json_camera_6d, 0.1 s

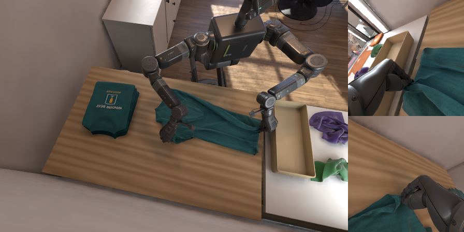R -25 137 1073, 1 40 91, -67 68 -29, 0, tips 15 41 124, 22 56 127, 5 58 125, -13 58 122, -29 60 110. L 527 80 1070, 1 40 92, -55 -76 34, 0, tips 12 -48 123, 22 -47 125, 1 -51 127, -13 -47 122, -28 -49 110. Base. Camera 1070, -1 -40 -92
{"right": {"position": [-0.025, 0.137, 1.073], "rotation": [0.744, 0.607, -0.279, -0.668, 0.685, -0.293], "gripper": 0.000, "thumb": [0.015, 0.041, 0.124], "index": [0.022, 0.056, 0.127], "middle": [0.005, 0.058, 0.125], "ring": [-0.013, 0.058, 0.122], "little": [-0.029, 0.060, 0.110]}, "left": {"position": [0.527, 0.080, 1.070], "rotation": [-0.837, 0.505, -0.210, -0.547, -0.763, 0.343], "gripper": 0.000, "thumb": [0.012, -0.048, 0.123], "index": [0.022, -0.047, 0.125], "middle": [0.001, -0.051, 0.127], "ring": [-0.013, -0.047, 0.122], "little": [-0.028, -0.049, 0.110]}, "base": [0.000, 0.000, 0.000]}

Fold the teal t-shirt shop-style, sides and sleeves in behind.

{"right": {"position": [-0.027, 0.140, 1.073], "rotation": [0.744, 0.607, -0.279, -0.668, 0.684, -0.293], "gripper": 0.032, "thumb": [0.015, 0.023, 0.124], "index": [0.020, 0.070, 0.125], "middle": [0.004, 0.070, 0.125], "ring": [-0.012, 0.067, 0.122], "little": [-0.028, 0.068, 0.109]}, "left": {"position": [0.527, 0.080, 1.070], "rotation": [-0.836, 0.506, -0.211, -0.549, -0.763, 0.343], "gripper": 0.000, "thumb": [0.020, -0.079, 0.105], "index": [0.018, -0.028, 0.115], "middle": [0.004, -0.039, 0.120], "ring": [-0.013, -0.047, 0.122], "little": [-0.028, -0.049, 0.109]}, "base": [0.000, 0.000, 0.001]}
